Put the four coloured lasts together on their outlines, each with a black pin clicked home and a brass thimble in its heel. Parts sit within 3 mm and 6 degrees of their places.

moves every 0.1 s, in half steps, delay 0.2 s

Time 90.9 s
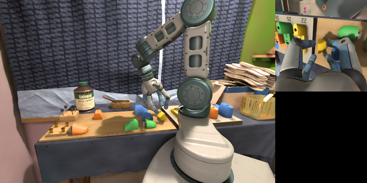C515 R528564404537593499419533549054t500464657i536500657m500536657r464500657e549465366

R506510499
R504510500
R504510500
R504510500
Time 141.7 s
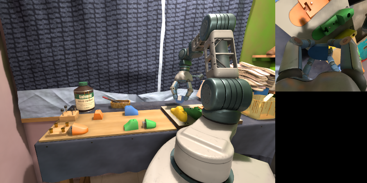C515 R562557432489596475407481470061t500461656i540500657m500540657r456500657e573472381

R395498459500492500500i480499494m498483495r524499493
R399500456498492502500i480499494m498483495r524499493
R399500458498492502500i480499493m498483494r524499492
R399500458500490502500i480499493m498483494r524499492
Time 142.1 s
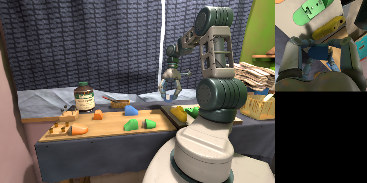C515 R541555424491596474409482464061t500461656i540500657m500540657r456500657e565469377

R397500459500490500500i480499493m498483494r524499492
R399500456498490500500i480499494m498483495r524499493
R397500457498492500500i480498494m498483495r524498493
R399500458500492502500i480498494m497483495r524498493
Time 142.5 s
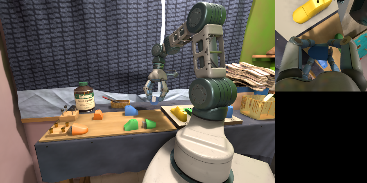C515 R520555415493596473411482458061t500461656i540500657m500540657r456500657e556468375

R399502458500490502500i480498493m497483494r524498492
R399512458500490502500i480498493m497483494r524498492
R401526460498492500500i480498493m497483494r524498492
R407540461498492500500i480498494m497483495r524498493
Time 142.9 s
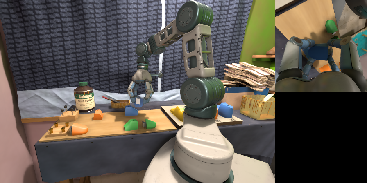C515 R499556406494596473414481452061t500461656i540500657m500540657r456500657e546468377

R412550463500492502500i480498494m497483495r524498493
R422552468500494502500i480498494m497483495r524498492
R435548473500494502500i480498494m497483495r524498492
R452538481i480498494m497483495r524498492
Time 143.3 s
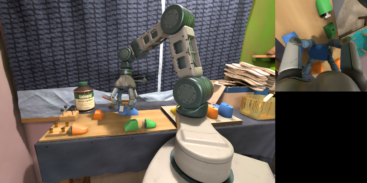C515 R479565397496596472417481447061t500461656i540500657m500540657r456500657e531470381

R468524487i480498494m497483495r524498492
R483512494i480498494m497483495r524498492
R494504499500498500500i480498494m497483495r524498492
Ri481498494m496483495r525498492
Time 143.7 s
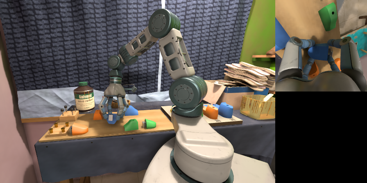C515 R470572394496596472419481445061t500461656i540500657m500540657r456500657e524472382

Ri481498494m496483495r525498492
Ri481497494m496483495r524498492
R502500500i481497494m496483495r524497492
R500508500i481497494m496483495r524497492
R500512500i481497494m496483495r525497492
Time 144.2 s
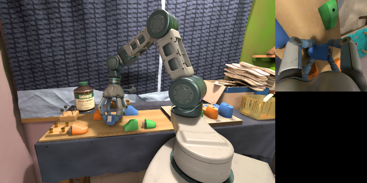C515 R470572394497596471419481444061t500461656i540500657m500540657r456500657e524472382

R500510500i481497494m496484495r525497492
Rt500509498i486498496m497488497r519498495
Rt500503499i495499499m499496499r506499499
Rt500499500i501500500m500501500r499500500
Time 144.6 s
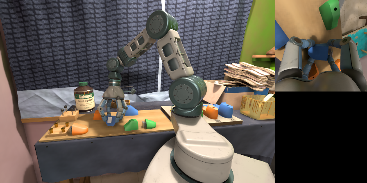C515 R470574394497596471419480444061t500460657i541500657m500540657r456500657e523473383

Rt500497500i503500500m500503500r497500500
Rt500495500i505500500m500505500r495500500
Rt500490500i510500500m500509500r492500500
Ri508500500m500509500r491500500
